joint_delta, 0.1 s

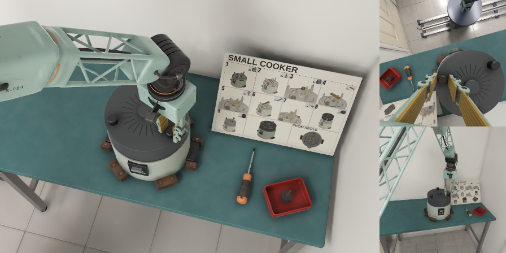R joints 38 40 94 0 46 165, 678 -501 1014, 0 0 -100, 39 92 0, 39. Torso joints 146. Base. Camera 168 -679 2141, 43 10 -90, 24 -97 0

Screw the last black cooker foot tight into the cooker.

R500500500500500415500
